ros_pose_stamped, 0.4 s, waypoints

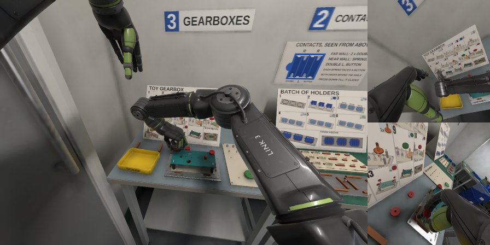R 526 -197 62, -2 -2 -100, -39 -92 3, 18, tips 16 30 124, 23 64 125, 6 64 125, -10 40 65, -21 39 58. L 516 -80 387, -1 0 -100, -94 33 1, 96, tips 15 12 123, 21 -106 124, 4 -106 125, -13 -107 122, -28 -104 102. Base. Camera 105 -39 445, 79 -37 -50, -42 -91 0
right_pose: {position: {x: 0.5257, y: -0.1968, z: 0.0617}, orientation: {x: 0.980, y: -0.197, z: -0.007, w: 0.013}}
right_gripper: {position: 0.0185}
right_thumb: {thumb_x: 0.0161, thumb_y: 0.0305, thumb_z: 0.1242}
right_index: {index_x: 0.0233, index_y: 0.0637, index_z: 0.1251}
right_middle: {middle_x: 0.0062, middle_y: 0.0642, middle_z: 0.1252}
right_ring: {ring_x: -0.0098, ring_y: 0.0405, ring_z: 0.0645}
right_little: {little_x: -0.0213, little_y: 0.0389, little_z: 0.0582}
left_pose: {position: {x: 0.5158, y: -0.0796, z: 0.3875}, orientation: {x: 0.577, y: -0.817, z: -0.003, w: 0.001}}
left_gripper: {position: 0.0960}
left_thumb: {thumb_x: 0.0151, thumb_y: 0.0120, thumb_z: 0.1231}
left_index: {index_x: 0.0211, index_y: -0.1056, index_z: 0.1242}
left_middle: {middle_x: 0.0040, middle_y: -0.1062, middle_z: 0.1253}
left_ring: {ring_x: -0.0125, ring_y: -0.1069, ring_z: 0.1215}
left_little: {little_x: -0.0281, little_y: -0.1044, little_z: 0.1022}
base: {forward: 0.0000, left: 0.0000, turn_left: 0.000}

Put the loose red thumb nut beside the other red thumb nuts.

right_pose: {position: {x: 0.5249, y: -0.1981, z: 0.0608}, orientation: {x: 0.988, y: 0.156, z: -0.007, w: 0.010}}
right_gripper: {position: 0.0024}
right_thumb: {thumb_x: 0.0165, thumb_y: 0.0474, thumb_z: 0.1192}
right_index: {index_x: 0.0223, index_y: 0.0546, index_z: 0.1230}
right_middle: {middle_x: 0.0062, middle_y: 0.0551, middle_z: 0.1220}
right_ring: {ring_x: -0.0098, ring_y: 0.0405, ring_z: 0.0605}
right_little: {little_x: -0.0205, little_y: 0.0400, little_z: 0.0546}
left_pose: {position: {x: 0.5155, y: -0.0796, z: 0.3877}, orientation: {x: 0.577, y: -0.817, z: -0.003, w: 0.001}}
base: {forward: -0.0001, left: 0.0000, turn_left: 0.000}
